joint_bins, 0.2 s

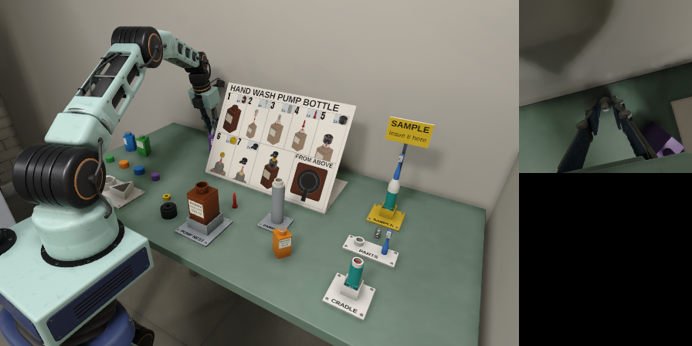R joints -22 59 -2 54 -4 54 22, 716 240 40, 24 1 -97, 2 -100 0, 26. Torso joints 386. Base. Camera -203 -555 563, 73 46 -51, 54 -84 0

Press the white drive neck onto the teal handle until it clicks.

128 115 128 130 128 139 127 0 128 128 128 128
